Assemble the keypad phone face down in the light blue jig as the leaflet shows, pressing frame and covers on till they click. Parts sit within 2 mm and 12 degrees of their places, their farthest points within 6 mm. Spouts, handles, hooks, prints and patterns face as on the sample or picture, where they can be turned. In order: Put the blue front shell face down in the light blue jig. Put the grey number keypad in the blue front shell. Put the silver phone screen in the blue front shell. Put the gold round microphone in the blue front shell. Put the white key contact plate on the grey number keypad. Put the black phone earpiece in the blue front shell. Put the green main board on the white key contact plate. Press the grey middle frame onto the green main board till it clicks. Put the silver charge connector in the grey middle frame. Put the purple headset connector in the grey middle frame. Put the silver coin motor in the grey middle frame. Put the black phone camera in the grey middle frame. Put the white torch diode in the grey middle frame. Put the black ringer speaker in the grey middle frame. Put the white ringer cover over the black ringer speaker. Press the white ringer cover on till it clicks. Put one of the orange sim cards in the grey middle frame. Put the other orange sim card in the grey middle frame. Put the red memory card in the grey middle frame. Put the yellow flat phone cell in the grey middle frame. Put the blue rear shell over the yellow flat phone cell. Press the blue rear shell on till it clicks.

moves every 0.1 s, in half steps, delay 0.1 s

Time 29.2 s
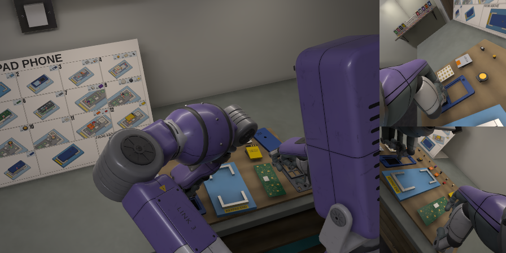C539 R558678419500600500436500577026t516519607i516575608m506544575r490540566e645642424 L496683408500600500593500536000t521456581i517453624m506457574r490460566e472615366

L496500485
L496500485
L497500488i499497501
Li500499501
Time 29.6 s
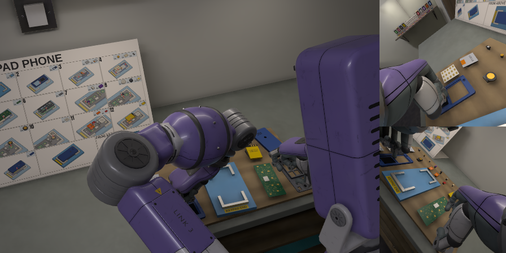C539 R558678419500600500436500577026t516519607i516575608m506544575r490540566e645642424 L496683405500600501593500536000t521456581i517452625m506457574r490460566e470615364

L500498500i499497501
L500490500i500499500
L500474500i500501500
L500452500
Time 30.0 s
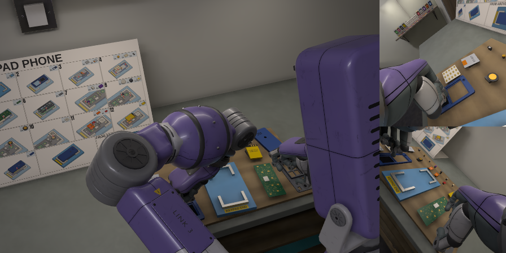C539 R558678419500600500436500577026t516519607i516575608m506544575r490540566e645642424 L496681405500600500593500536000t521456581i517453624m506457574r490460566e470614363

L500452500
L500472500
hold
hold
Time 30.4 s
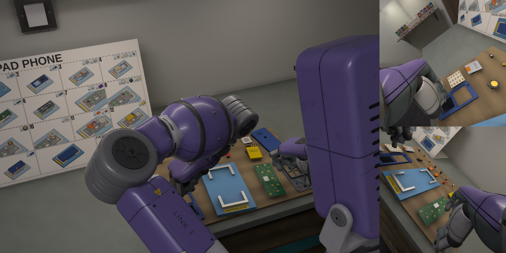C539 R558678419500600500436500577026t516519607i516575608m506544575r490540566e645642424 L496674405500600500593500536000t521456581i517452625m506457574r490460566e471611361

hold
Lt500499502i499497501
Lt499502518i498483504
Lt497519538i497463504
Lt496542540i499451499
Lt496552524i500459495
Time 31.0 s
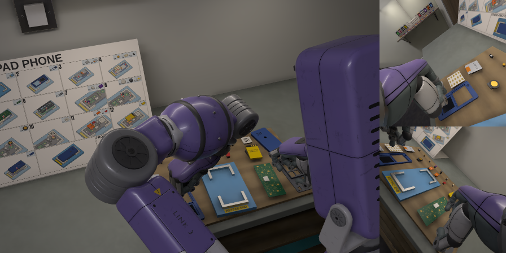C539 R558678419500600500436500577026t516519607i516575608m506544575r490540566e645642424 L496674405500600500593500536007t519464609i515427629m506457574r490460566e471612361

hold
hold
Lt499508499
hold
